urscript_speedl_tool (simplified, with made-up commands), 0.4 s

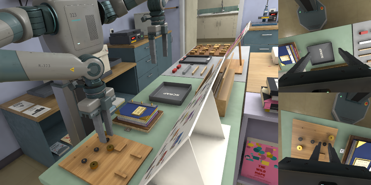R -164 395 507, 0 100 0, 47 0 88, 30. L 83 240 920, 0 100 1, 55 -1 84, 121. Camera 431, -5 42 90, 99 11 0

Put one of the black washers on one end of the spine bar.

right: speedl(in_tool([0.000, -0.002, 0.009, 0.00, 0.00, 0.00]), a=5)
right: rq_move(195)
left: speedl(in_tool([0.000, 0.000, 0.000, 0.00, 0.00, 0.00]), a=5)
left: rq_move(14)
